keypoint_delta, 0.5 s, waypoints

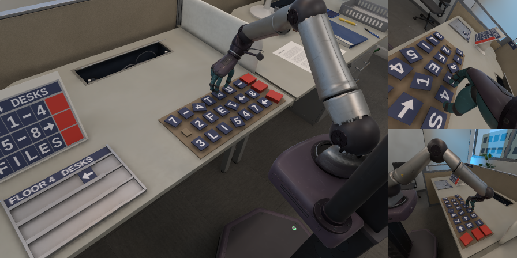R 190 735 956, 0 100 0, -75 0 -66, 48, tips 15 15 124, 24 79 126, 6 78 125, -10 40 66, -21 39 60. Base. Camera 794, 7 72 69, 99 -10 0

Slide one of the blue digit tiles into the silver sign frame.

R498534504505500502496500498t500500500i500499500m500500500r500499500l500500500 B500500500
